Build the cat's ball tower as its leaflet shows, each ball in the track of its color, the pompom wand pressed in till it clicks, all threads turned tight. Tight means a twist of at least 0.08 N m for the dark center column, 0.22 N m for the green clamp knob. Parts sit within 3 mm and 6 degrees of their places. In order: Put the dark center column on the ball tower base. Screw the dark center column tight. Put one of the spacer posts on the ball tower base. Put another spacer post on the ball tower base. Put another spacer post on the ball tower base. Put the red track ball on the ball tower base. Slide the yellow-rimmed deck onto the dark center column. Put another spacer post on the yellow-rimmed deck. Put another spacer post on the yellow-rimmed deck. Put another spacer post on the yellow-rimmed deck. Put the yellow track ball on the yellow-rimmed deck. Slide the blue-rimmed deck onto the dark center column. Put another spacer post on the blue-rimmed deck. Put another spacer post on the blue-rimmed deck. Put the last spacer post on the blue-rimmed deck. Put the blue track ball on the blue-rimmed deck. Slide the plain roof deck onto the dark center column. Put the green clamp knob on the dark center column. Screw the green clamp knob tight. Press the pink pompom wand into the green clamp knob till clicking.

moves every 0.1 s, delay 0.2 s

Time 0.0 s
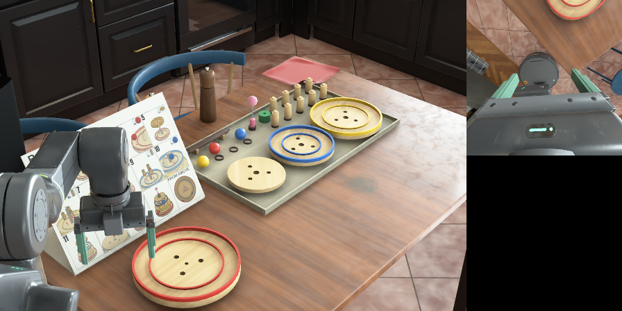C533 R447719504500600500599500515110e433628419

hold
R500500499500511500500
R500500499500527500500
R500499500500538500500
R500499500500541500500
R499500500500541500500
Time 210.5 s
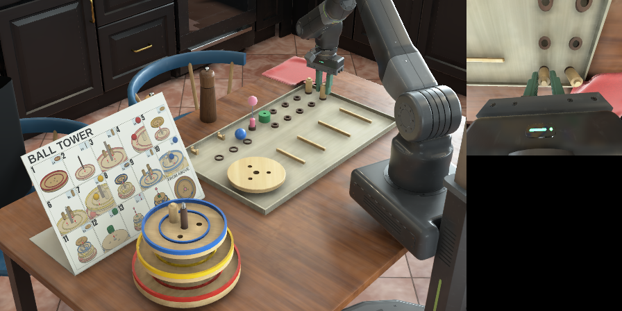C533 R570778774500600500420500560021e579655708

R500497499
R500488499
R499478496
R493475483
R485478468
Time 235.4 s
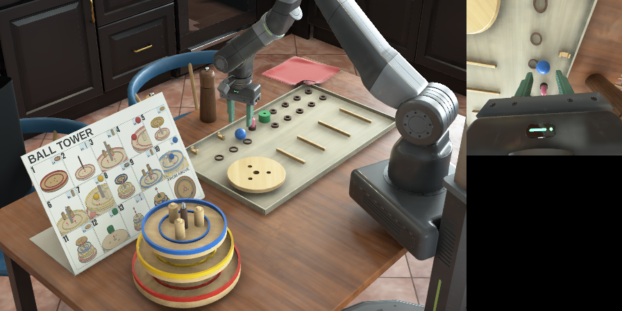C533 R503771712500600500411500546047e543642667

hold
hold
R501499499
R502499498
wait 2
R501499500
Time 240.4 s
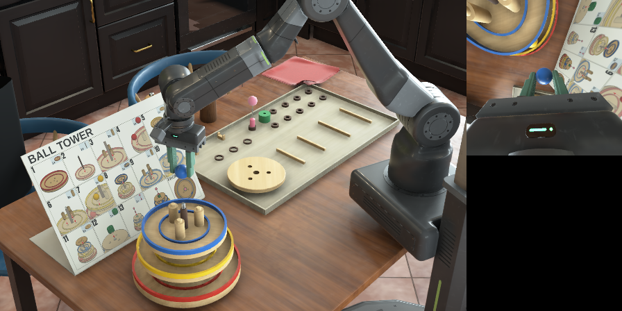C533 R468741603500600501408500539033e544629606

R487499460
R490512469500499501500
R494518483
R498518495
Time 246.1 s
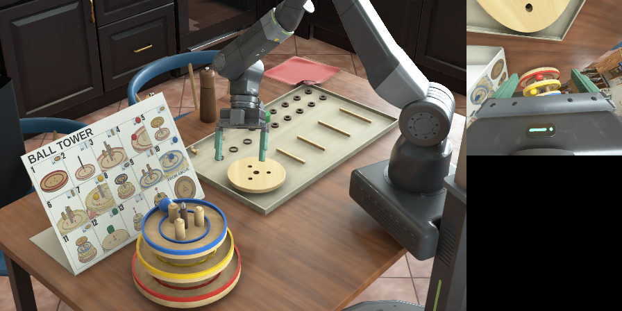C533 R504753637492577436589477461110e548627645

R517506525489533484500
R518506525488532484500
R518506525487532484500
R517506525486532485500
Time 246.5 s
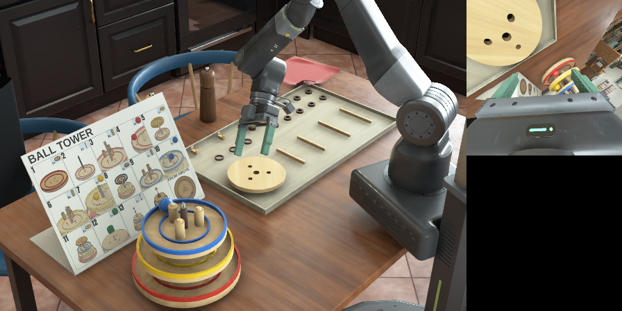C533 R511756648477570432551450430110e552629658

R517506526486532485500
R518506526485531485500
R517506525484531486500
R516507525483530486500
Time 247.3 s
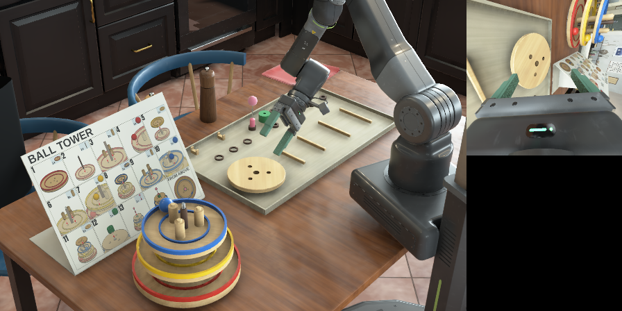C533 R523763670446557439464418455110e563637683

hold
R500499500501500500500
hold
R501499499
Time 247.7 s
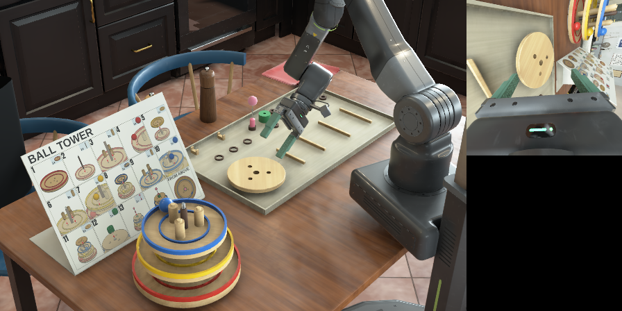C533 R524765671444557440461418458110e563639686

R500503498
R499509497
R498512497
R498511497
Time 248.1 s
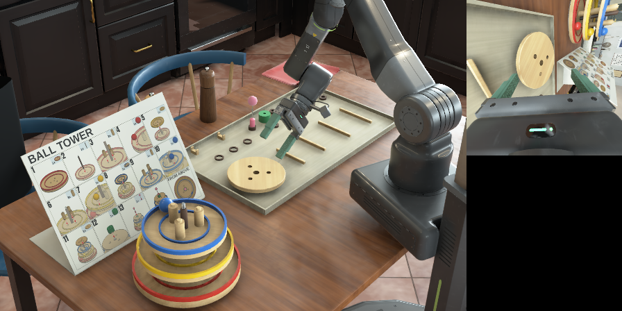C533 R524766670444557440461418458110e563639686

R499507497
R500504498
R499502498
R497501496
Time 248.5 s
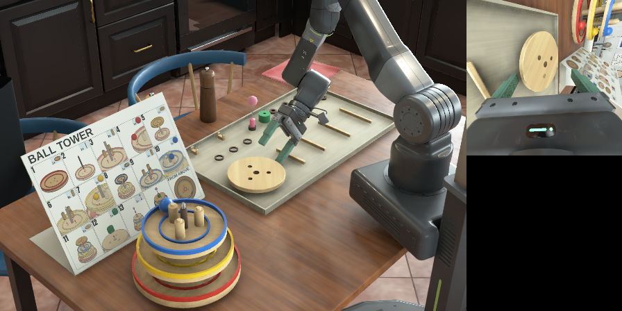C533 R523770669444557440461418458110e561643688

R494500493
R493500492
R493500492
R494500492
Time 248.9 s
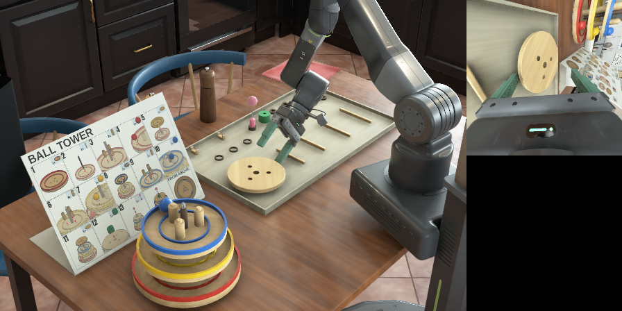C533 R522770668445558440461418457110e559643687

R496499494498500502500
R499496497495500505500
R502492501492500508500
R504490503489500510500
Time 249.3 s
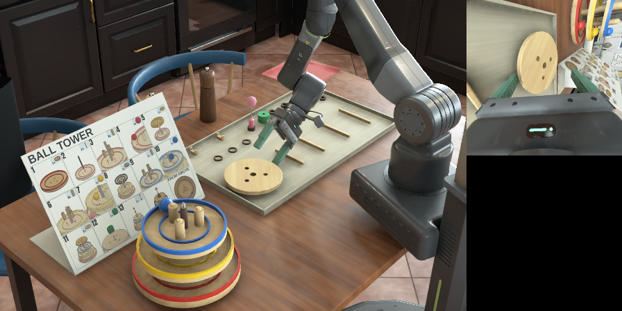C533 R520770666444556439462417458110e558643686

R505490505488500511500
R505491504488500512500
R504491502489500511500
R502493500491500508500
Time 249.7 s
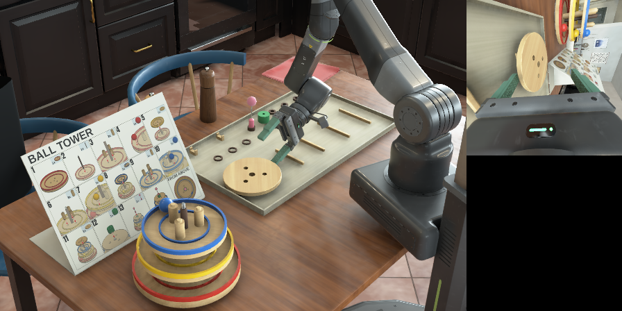C533 R521767667437538432474407472110e560649694

R499495498494500505500
R495498494
R494500492
R494500492500500501500
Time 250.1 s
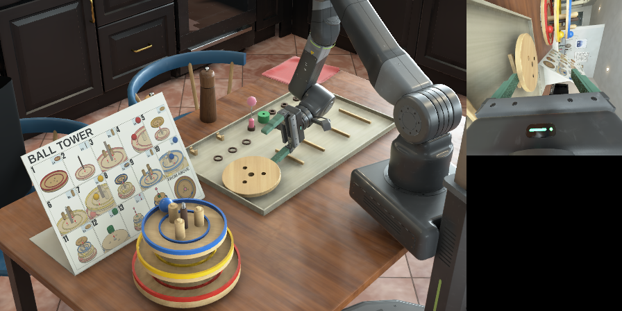C533 R521764667434523428484403483110e561656700

R496500495
hold
hold
hold
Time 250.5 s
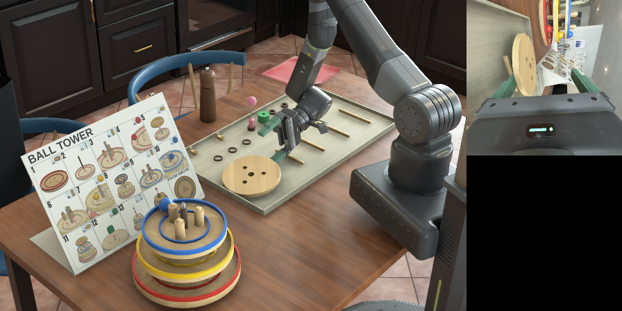C533 R519765665434522428485403484110e559657698

hold
hold
R501500498
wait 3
R500499499500500500460
R500499499500500500460
R501499500500500500460
R501499500
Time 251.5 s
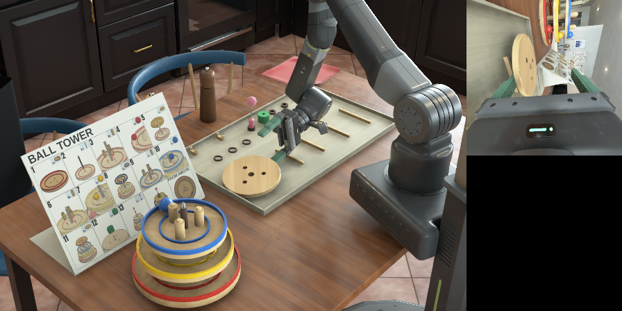C533 R519765664434522428485403484110e558657698

R501499499500500500460
R500499499500500500460
R500500499500500500460
R501500500500500500462
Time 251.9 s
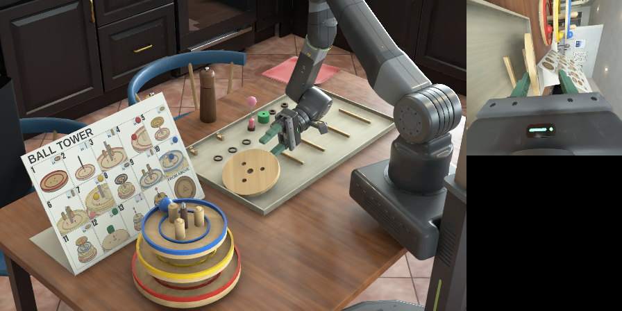C533 R519765664434522428485403484048e558657698

hold
hold
R500496498499500502500
R500493499496500504500
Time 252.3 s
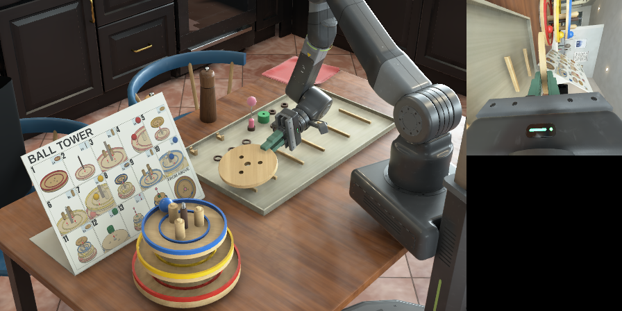C533 R519765665434523428484403484012e558657698

R500488499493500506500
R500485500491500509500
R501484499491500509500
R501487499492500508500
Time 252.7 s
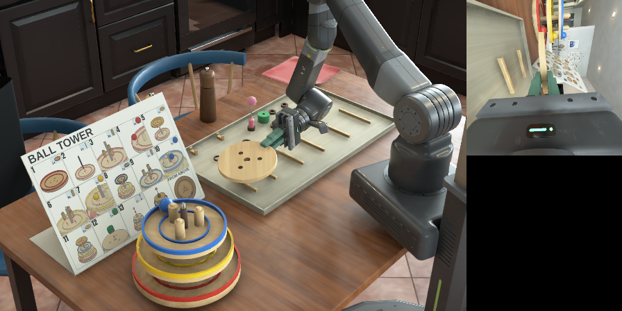C533 R518761664433514427490401490011e558658699

R501484499495500505500
R501478499
R500469495499498501500
R496462489499496501500
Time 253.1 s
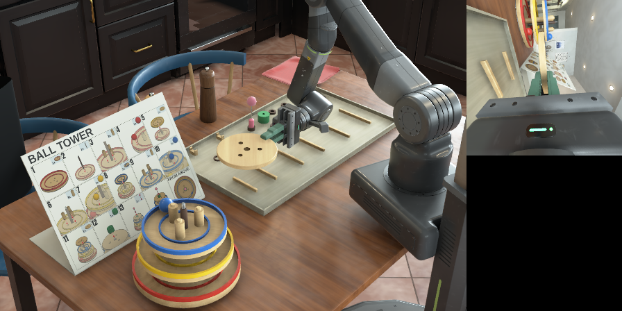C533 R518755664432501426499400500011e559661701

R490465479500495501500
R484477465500495501500
R480488457499496500500
R478491456499496500500
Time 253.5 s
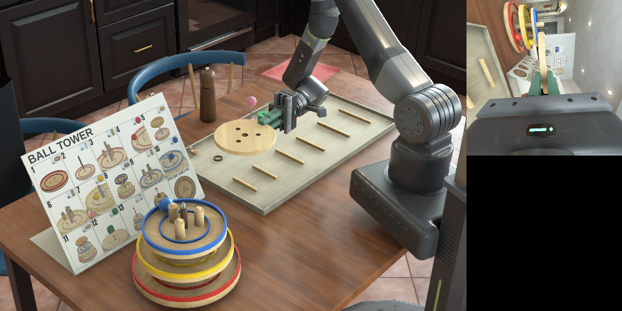C533 R516741658437501423500400499011e560648692

R479491456500496501500
R479492455500496501500
R479492456499496500500
R479491456499496500500
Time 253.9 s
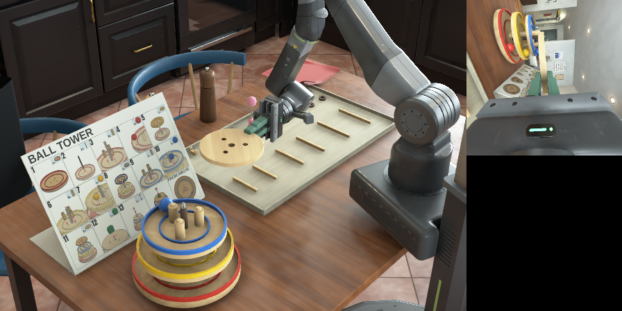C533 R506737638441500419500400500011e550643679

R479492456500496501500
R480492456500496501500
R479492456500496500500
R479491456500496500500
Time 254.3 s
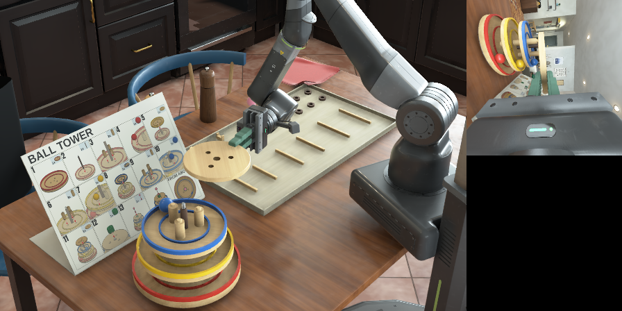C533 R497734619447500415500400500011e543641664

R479491456499496501500
R480491456499496501500
R480492456500496501500
R479491457500496500500
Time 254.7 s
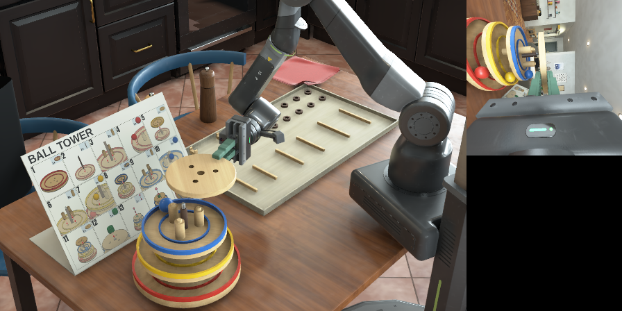C533 R488731600452500412500400500011e538638649

R482496465499497500500
R489504477499498501500
R495507489
R499503496500499500500
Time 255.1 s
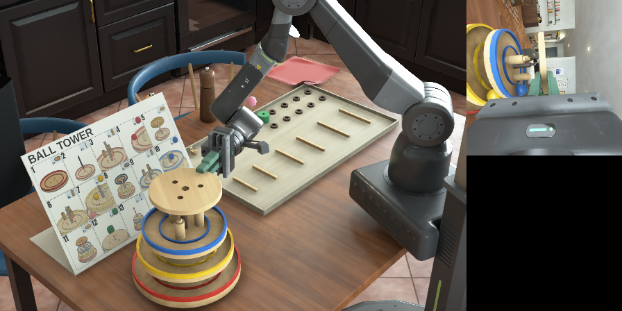C533 R480729583457500410500400500011e535638636

hold
R501499501
hold
hold
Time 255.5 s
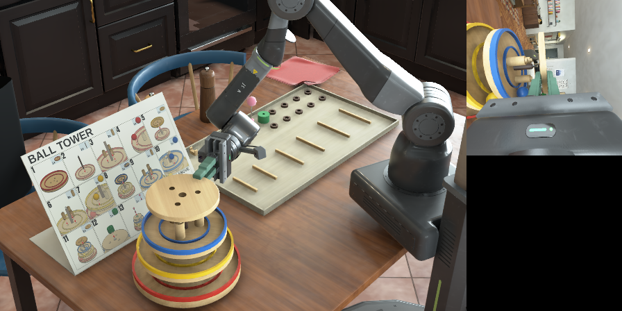C533 R479731581458500409500400500011e532640634

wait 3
R501503502499499501500
R500508502498498501500
R500512502
R501513500
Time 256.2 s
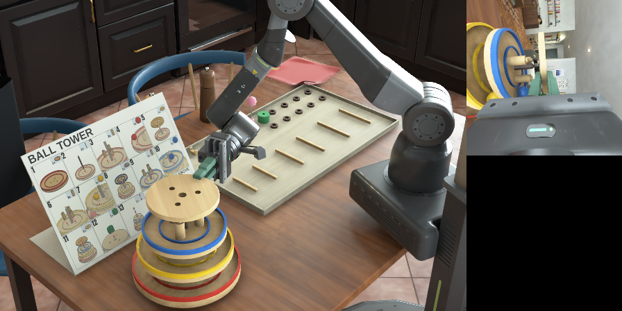C533 R479731582458500409500400500011e532641635

R502511500
R501509500
R501508500
R501507499
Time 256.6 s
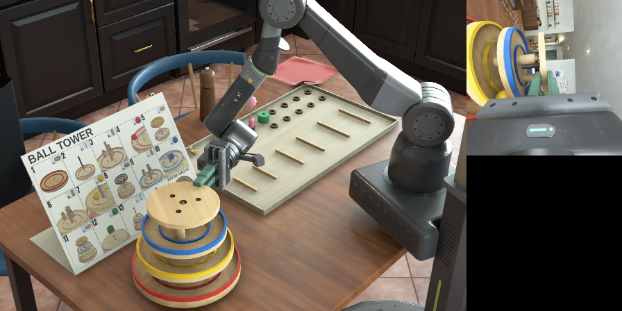C533 R479737582459499409500400501011e528646636

R501504500
hold
hold
hold
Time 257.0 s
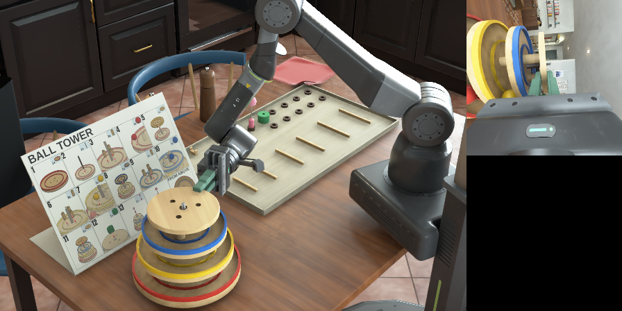C533 R479740582459499409500400501011e526649636

R501499500501500500512
hold
hold
hold
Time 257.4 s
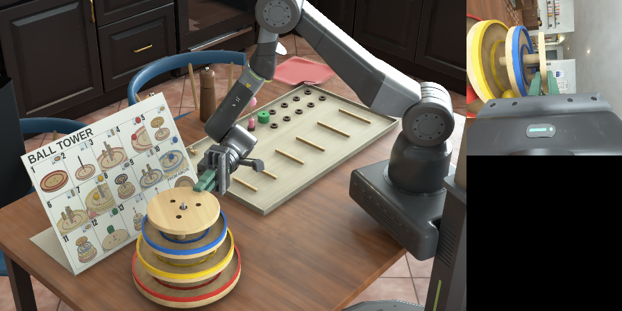C533 R479740582459500409500400500013e526649636

R504499505
R508499514
R511499521
R510499521
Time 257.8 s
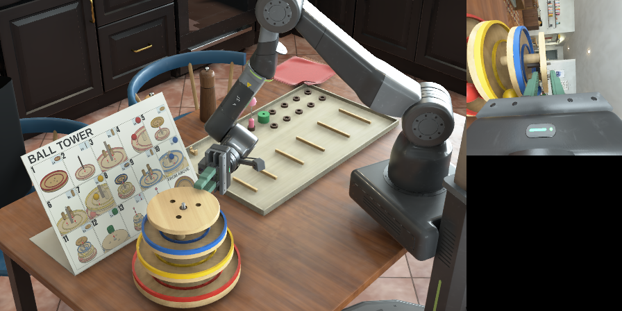C533 R480740584459500409500400500023e526648637

R508492514500500500524
R504479506
R504474508504498503500
R507478518511496506500
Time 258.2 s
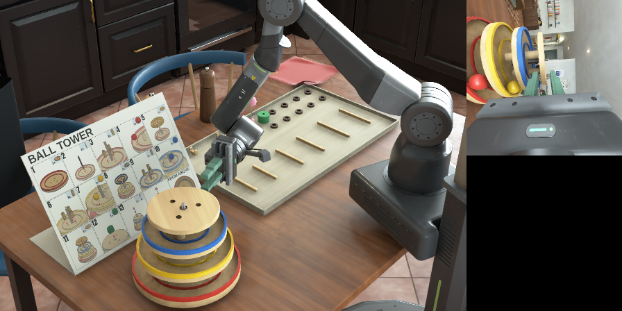C533 R483738591459499409500400501023e528647642

R511488532515495507500
R513497542516494507500
R514504548516493508500
R515506549516493508500
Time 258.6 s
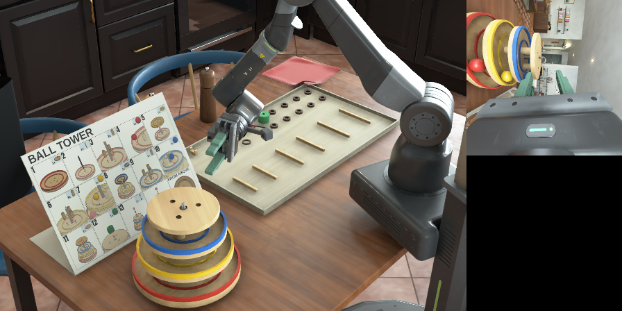C533 R486731601464511407509402485047e538636645

R516506549516493508500
R516506548516493507500
R515506549516492507500
R515506549516492507500
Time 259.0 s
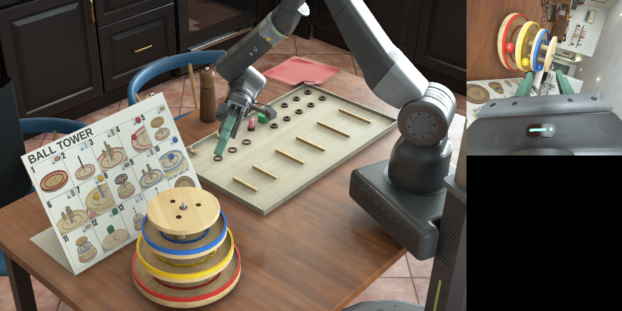C533 R492733623471529409523409464047e545632653

R515506549516492507500
R515506548516491507500
R515505549516491507500
R514505549515491507500
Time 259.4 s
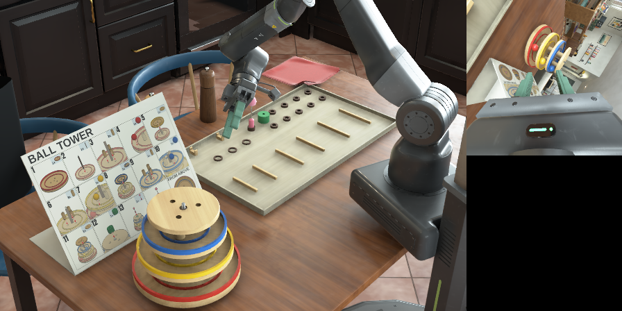C533 R497736644477547415537423448047e551630659

R515505549515490507500
R515506549516490506500
R515505549516490506500
R514505548515490505500
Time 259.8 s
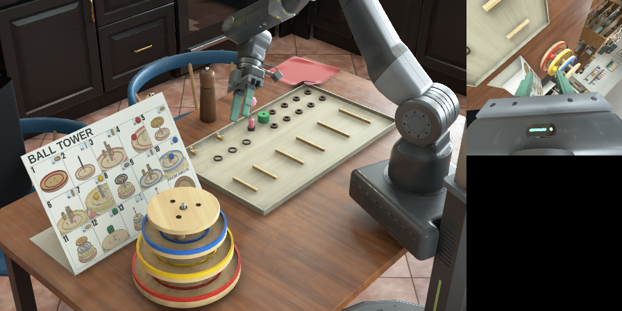C533 R503738666483563424552440439047e555630665

R514505549515489505500
R514506550515489505500
R514505549515489504500
R515505549515488504500
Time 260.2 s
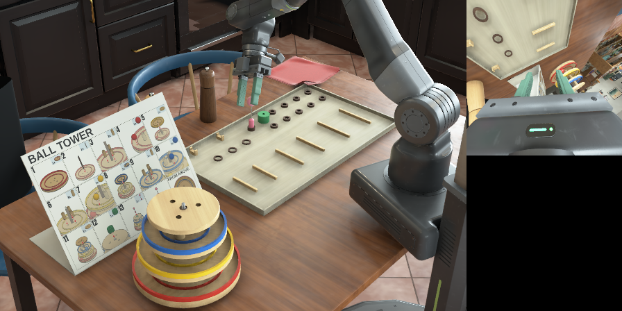C533 R508740687487577437566459437047e558631669

R514505549515488504500
R514505550515488503500
R514505549515487502500
R514506549515487502500
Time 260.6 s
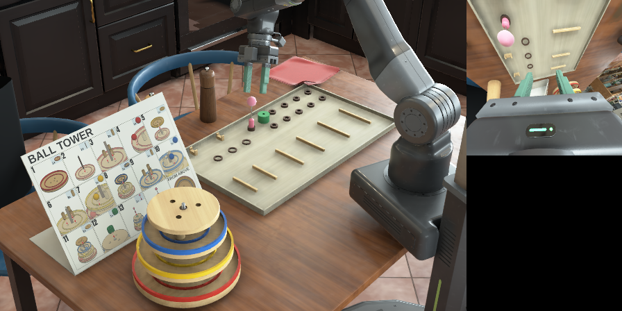C533 R514742709491588453578477442047e560633674

R512510544515487502500
R510516538515487501500
R507525528514487501500
R505535519514487500500
